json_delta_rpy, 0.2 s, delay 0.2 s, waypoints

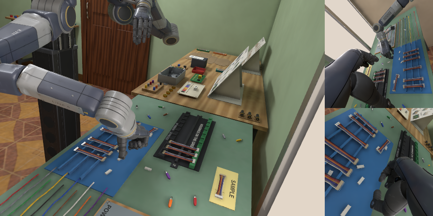R 398 -294 45, 1 1 -100, 2 100 1, 9, tips 17 30 107, 18 64 108, 6 43 74, -10 40 66, -22 39 60. L 248 39 319, 10 -24 -97, -37 89 -26, 96, tips 15 12 123, 21 -106 124, 4 -106 125, -13 -107 122, -28 -104 102. Base. Camera 633 -815 490, -25 87 -44, 94 33 12

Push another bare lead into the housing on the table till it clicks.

{"right": {"position": {"x": -50.7, "y": -9.1, "z": -0.6}, "rotation": {"roll": 0.1, "pitch": 0.4, "yaw": -0.5}, "thumb": {"thumb_x": 0.1, "thumb_y": 0.5, "thumb_z": 0.4}, "index": {"index_x": 0.0, "index_y": -0.3, "index_z": -0.1}, "middle": {"middle_x": -0.1, "middle_y": 0.3, "middle_z": -0.4}, "ring": {"ring_x": 0.0, "ring_y": 0.0, "ring_z": -0.1}, "little": {"little_x": 0.2, "little_y": -0.1, "little_z": 0.0}}, "left": {"position": {"x": 0.3, "y": 0.6, "z": -0.1}, "rotation": {"roll": 0.0, "pitch": -0.1, "yaw": -0.4}}, "base": {"forward": 0.0, "left": 0.2, "turn_left": 0.1}}
